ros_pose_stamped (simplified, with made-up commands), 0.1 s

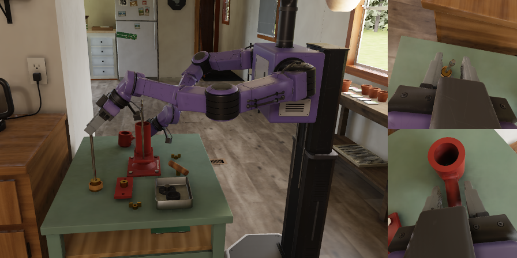R 628 -203 36, 74 -20 -64, -27 -96 -1, 44. L 734 184 231, 70 6 -71, 8 -100 0, 36. Base. Camera 453 1287 616, -5 -94 -33, -100 5 2
right_pose: {position: {x: 0.6279, y: -0.2031, z: 0.0361}, orientation: {x: 0.897, y: -0.126, z: 0.420, w: 0.053}}
right_gripper: {position: 0.0438}
left_pose: {position: {x: 0.7345, y: 0.1839, z: 0.2307}, orientation: {x: -0.924, y: -0.037, z: -0.380, w: 0.015}}
left_gripper: {position: 0.0359}
base: {forward: 0.0000, left: 0.0000, turn_left: 0.000}

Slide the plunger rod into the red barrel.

right_pose: {position: {x: 0.6297, y: -0.2042, z: 0.0336}, orientation: {x: 0.897, y: -0.125, z: 0.420, w: 0.052}}
left_pose: {position: {x: 0.7340, y: 0.1837, z: 0.2276}, orientation: {x: -0.924, y: -0.037, z: -0.380, w: 0.015}}
